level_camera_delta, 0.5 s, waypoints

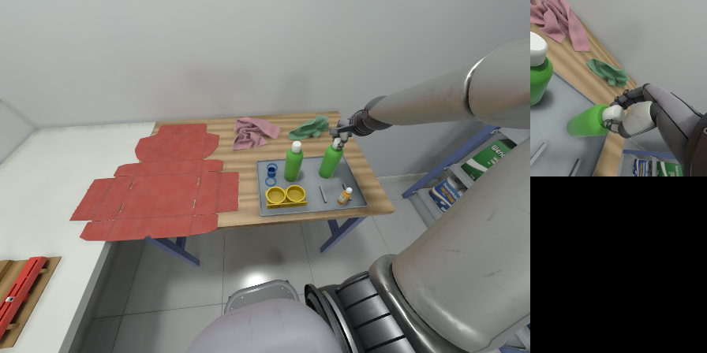R 238 402 428, 0 100 0, 4 0 100, 20, tips 13 23 104, 20 55 105, 4 56 105, -8 36 47. Base. Camera 573, 0 81 59, 100 0 0

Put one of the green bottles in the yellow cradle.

R495475496501510499485t503529488i498484494m500486494r500499502 B499500500
